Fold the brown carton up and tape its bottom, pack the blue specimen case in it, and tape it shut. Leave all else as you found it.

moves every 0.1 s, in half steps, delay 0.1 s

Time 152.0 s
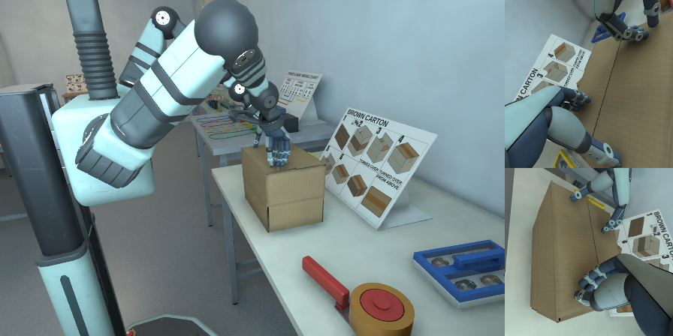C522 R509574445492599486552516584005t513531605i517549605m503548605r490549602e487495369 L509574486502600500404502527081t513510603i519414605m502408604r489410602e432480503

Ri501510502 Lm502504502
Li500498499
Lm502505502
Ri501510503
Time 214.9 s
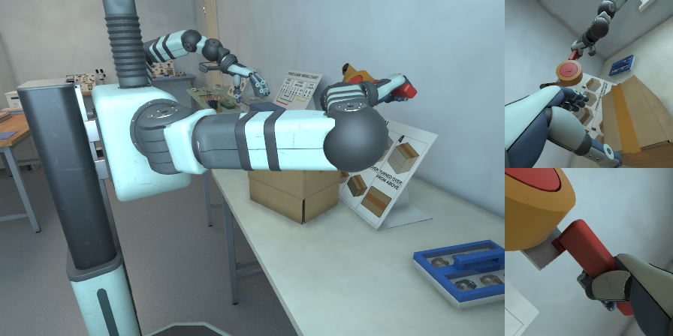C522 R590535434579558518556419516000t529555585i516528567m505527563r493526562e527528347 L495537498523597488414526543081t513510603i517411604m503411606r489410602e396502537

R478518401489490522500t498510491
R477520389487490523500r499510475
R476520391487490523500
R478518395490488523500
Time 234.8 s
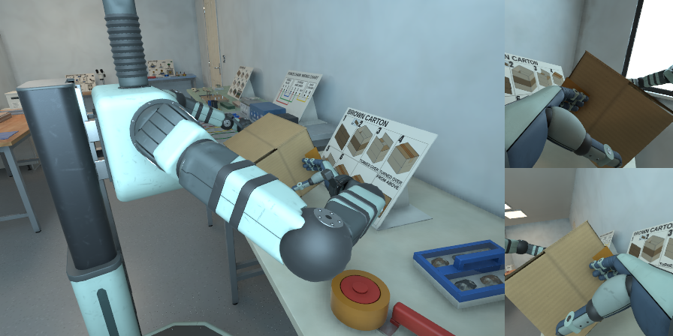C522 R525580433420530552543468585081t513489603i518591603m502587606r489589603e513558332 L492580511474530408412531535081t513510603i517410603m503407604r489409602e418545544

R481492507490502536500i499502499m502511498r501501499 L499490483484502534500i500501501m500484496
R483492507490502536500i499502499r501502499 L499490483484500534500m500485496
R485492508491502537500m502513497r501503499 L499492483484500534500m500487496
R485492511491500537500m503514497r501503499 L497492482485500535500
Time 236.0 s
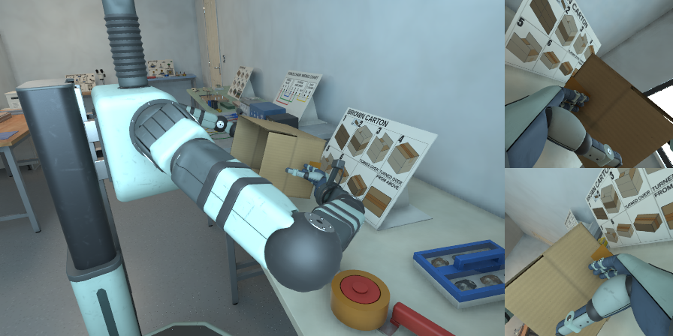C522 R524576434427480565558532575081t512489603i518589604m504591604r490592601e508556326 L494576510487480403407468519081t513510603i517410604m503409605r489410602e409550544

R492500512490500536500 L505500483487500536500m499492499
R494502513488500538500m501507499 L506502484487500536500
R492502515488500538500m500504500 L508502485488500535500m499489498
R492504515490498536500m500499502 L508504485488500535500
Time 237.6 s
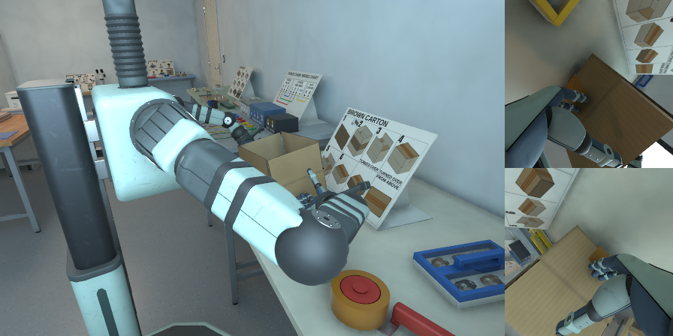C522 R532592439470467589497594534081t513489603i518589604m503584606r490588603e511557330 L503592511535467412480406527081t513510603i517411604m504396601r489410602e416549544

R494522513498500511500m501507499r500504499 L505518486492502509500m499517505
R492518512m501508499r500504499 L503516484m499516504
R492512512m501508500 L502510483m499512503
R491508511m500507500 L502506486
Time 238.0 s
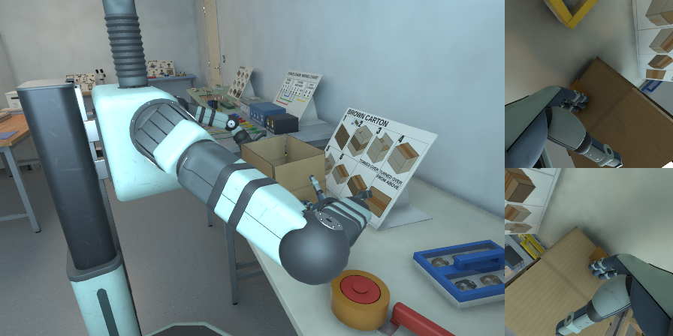C522 R533597439472468591491595530081t512489603i518589604m504588605r490592602e512559332 L503597511538469413487405529081t513510603i517411604m504416606r489410602e420550543

R491504511r500499500 L501502487m499498501
Rr500498501 Li501499500m498495501
Lm498493500
Rm500501501 Lm498492500
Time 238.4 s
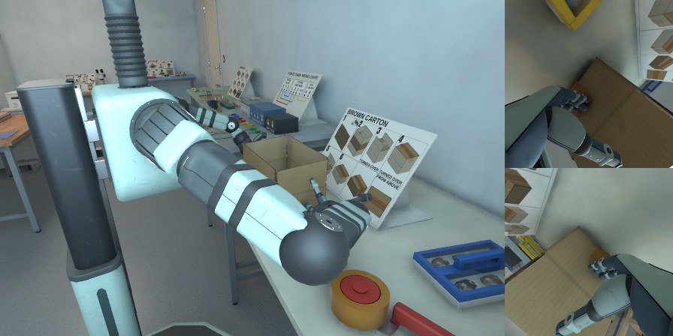C522 R533599439473469591491595530081t512489603i518589604m504593604r490591602e513560333 L503598511538468413487405529081t513510603i517412604m504419607r489410602e420551543

Rm500500502 Lm499490499
Rm500499502 Lm499488499
Rm500498502 Lm499487499
Lm499487499
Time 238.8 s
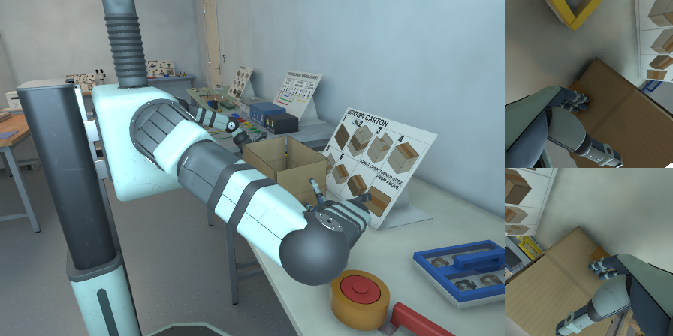C522 R533599439473469591491595530081t512489603i518589604m503593605r490590602e513560333 L503598511538468413487405529081t513510603i518411604m503416606r489410602e420551543

Rm500497502 Lm499488499
hold
hold
hold
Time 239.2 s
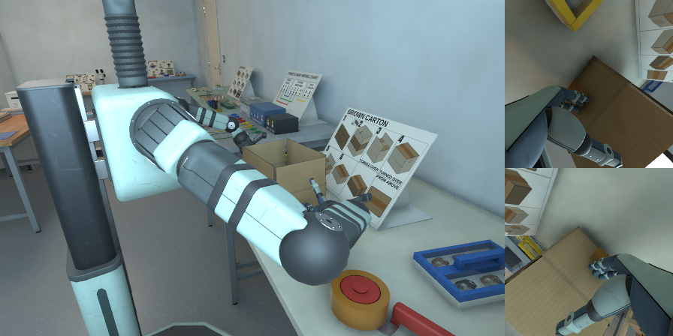C522 R533598439472469591491595530081t512489603i518589604m503586606r490590602e513560333 L503598511538469413487405529081t513510603i518411604m503406604r489410602e420551543

Rm500505500 Lm499498501
R492494509m500507500 Lm499499501
R497490500m500508499 L500490497m499500501
R504484490508500499500t500502500i500495501m500503499r500499500 L495484512494504495500t500494502i500501501m500503501r500502500
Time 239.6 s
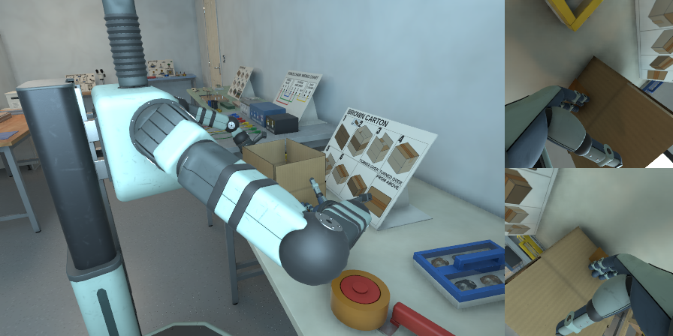C522 R533598439472468591491595530081t512489603i518589604m503586606r490590602e513560333 L503598511538468413487405529081t513510603i518411604m503406605r489410602e420551543

R503476481516498485500t500505501i500492501m500495499r500495500 L487474521497504479500t500490501i500505501m500510501r500505500
R500468473523496467500t500508502i500490501m500489500r500492500 L480466523503506460500t500487501i500508501m501512500r500508500
R493460475528494456500t500510501i500490500m500489500r500490500 L475458516508508446500t500488500i500510500m501513500r500510500
R490456478532494448500t500511501i500489500m500489500r500489500e485492481 L476454509510508440500t500490500i500510500m500511500r500511500
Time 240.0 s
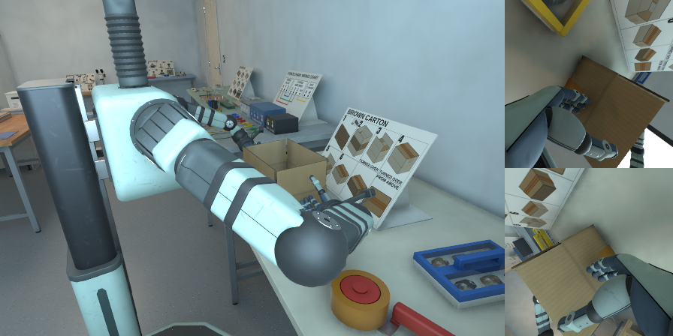C522 R533592435464463586505591542074t513495604i518580605m503582605r490584602e511558330 L500592515527463411469409529070t513499605i518418606m503416605r489416602e419550543

R489456479533494444500t500511500i500489500m500489500r500489500 L478454507510508437500t500490500i500510500m500510500r500511500
R489456479533494444500t500510500i500495500m500489500r500489500 L479454506509508436500t500496500i500510500m500510500r500511500
R487454481533492444500t500510500i500495500m500495500r500494500 L478454507509508436500t500497500i500505500m500510500r500505500
R487454481532492446500t500503500m500495500r500496500 L478454507510508437500t500497500i500505500m500505500r500505500
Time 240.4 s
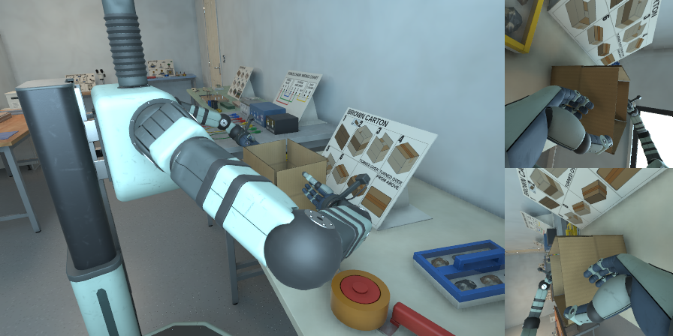C522 R530583430444463574536569562049t513508605i518569605m503569606r490570603e508555326 L495583517503463407432431525048t513490605i518431605m503429605r489430602e413549544

R490456484530490444500t500502500r500497500 L482456505512510438500t500499500i500501500m500500499r500503500
R492462488529488443500m500499500 L486460501515512441500t500489498i500507499m500502499r500503500
R497468495525486442500t501511498i499494499m500497499 L494466500518514441500t500499500i500502500m500502500
R500472500522484442500t500501500i500499500m500499500 L501472498522518442500t500494499i500504500m500503500
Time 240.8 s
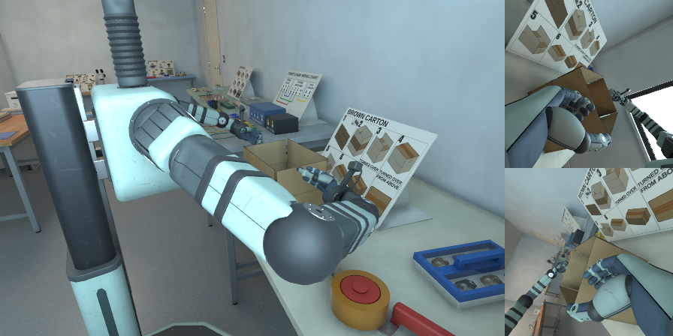C522 R528574427424477561553535578043t513511605i518566605m503566605r490567603e508552325 L491574518481477405410465526038t513484604i518435605m503433605r489433602e412548544

R500474503519482442500t500501500e520502520 L504476498523518443500t500504501i500498501
R500474503518482441500m500501500e520498520 L503474497526518443500i500499500
R499472502516482439500t500499500 L501474496526518443500
R499472502517482438500 L501472496525520445500
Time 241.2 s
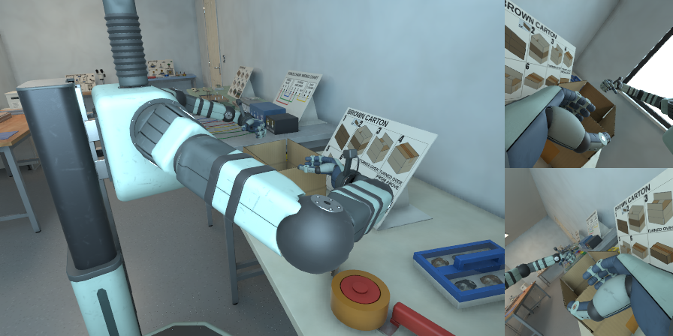C522 R528570428413506549549501587039t513514605i518565605m504565605r490567603e512551328 L492570518464507407407500536039t513486605i518435605m503435605r489434602e418543545

R496474502518482441500 L500474497525520445500
R496474502516482442500 L500476494525518445500
R495476506512482441500 L502476491526518446500
R492478512508484440500 L509476487530518451500
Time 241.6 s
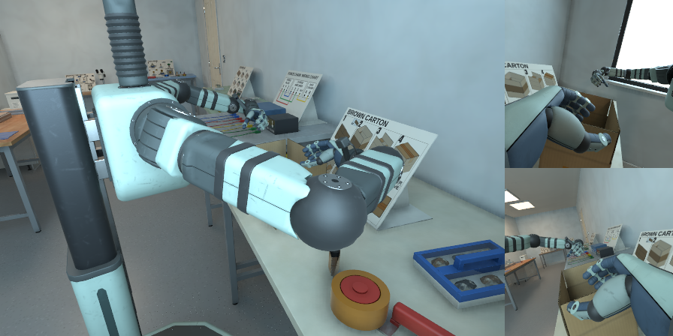C522 R528565428417540539530472591040t513513605i518565605m503566605r490567603e516546331 L492566517461541417419528552040t513487605i518435605m503435605r489434602e423536544

R486480519498486442500e523470523 L519480479537514458500
R481482528489490445500e524472527 L528484471542512465500
R478486534484492446500 L532486467545510467500
R478486537481494446500 L535488464548508470500
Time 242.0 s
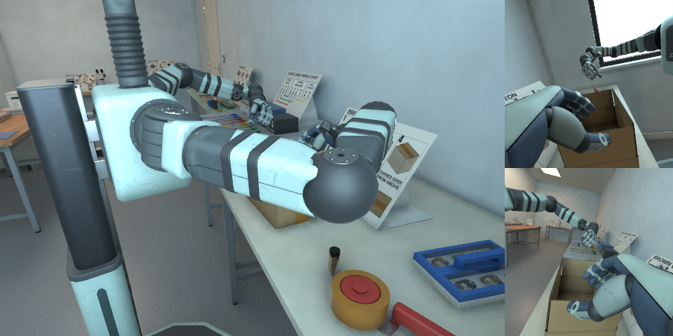C522 R526563433437572529507468594040t513513605i518565605m503566605r490567603e520539336 L498563514470572438436533569040t513487605i518435605m503435605r489434602e428521542

R475488537481496446500 L535488464548508470500
R475490537481496446500 L533490465546508472500
R475490537481494446500 L533490465548508470500e523414438
R475490537481494449500 L533492468548510470500
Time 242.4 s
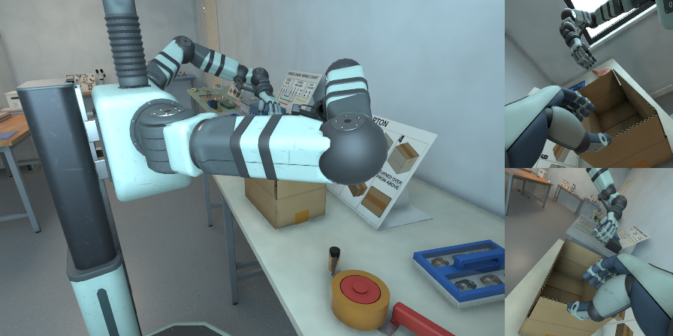C522 R523561441471595515493483598040t513513605i518565605m503566605r490567603e525531344 L507561507486594470447519583040t513487605i518435605m503435605r489434602e435499531

R479492530485496457500 L525494474541508475500
R484494521489498467500 L517494480529504483500
R491496511495498482500 L509496489515502489500
hold
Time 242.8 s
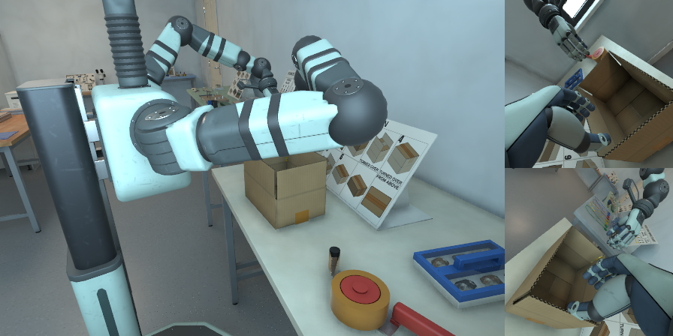C522 R520560446499600504487496599040t513513605i518565605m503566605r490567603e529521356 L513560503501600496453504588040t513487605i518435605m503435605r489434602e437485518

R499500502 L498500499
hold
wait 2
L497498497
L497498497
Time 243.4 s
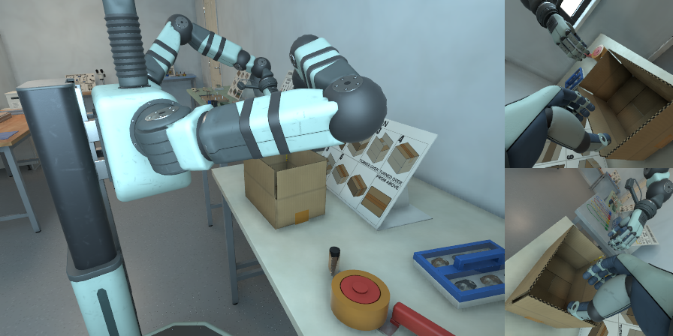C522 R520560446499600504486496599040t513513605i518565605m503566605r490567603e529520357 L513560503502600497453504588040t513487605i518435605m503435605r489434602e437484517

L497498497
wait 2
R485508517498500499500e509508526 L507508483502500501500
R470518537 L517518462
R455532557496500499500 L529532443503500503500
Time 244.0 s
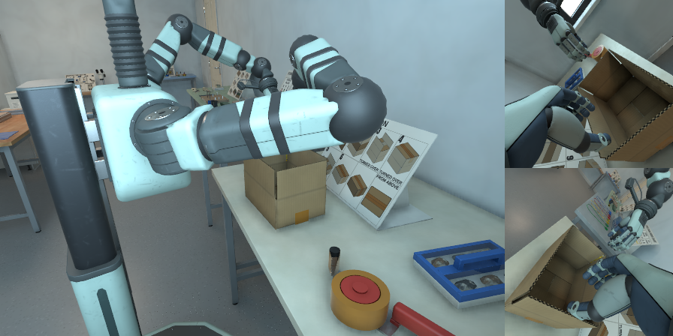C522 R519560448500600504486496599040t513513605i518565605m503566605r490567603e530521358 L514560502502600497453503588040t513487605i518435605m503435605r489434602e438484516

R449544567494500500500 L535544433504500501500
R454562558 L532562443504500501500
R461576538498500499500e509540553 L524574460
R468572515e506542529 L520570480
